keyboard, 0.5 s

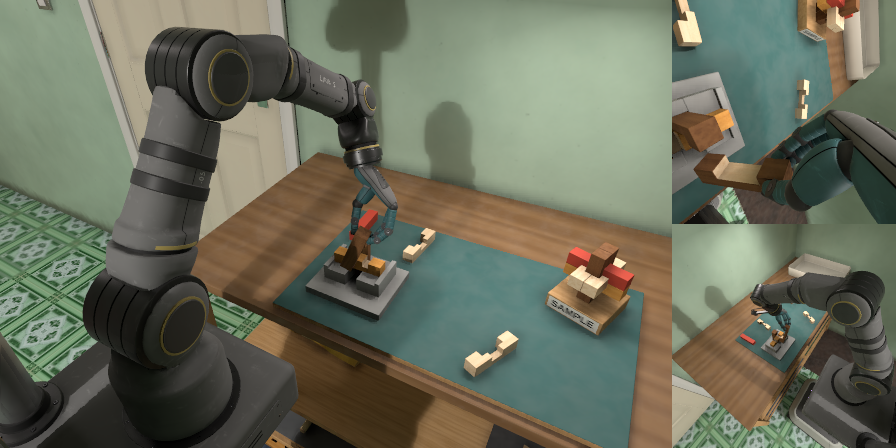R 28 473 636, -43 85 -30, 87 30 -39, 18, tips 11 24 104, 17 54 106, 3 55 106. Base. Camera 1462, -2 58 81, 100 4 0

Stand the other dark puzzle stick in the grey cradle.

> a1 f9 w11 k5 e2 l2 x15
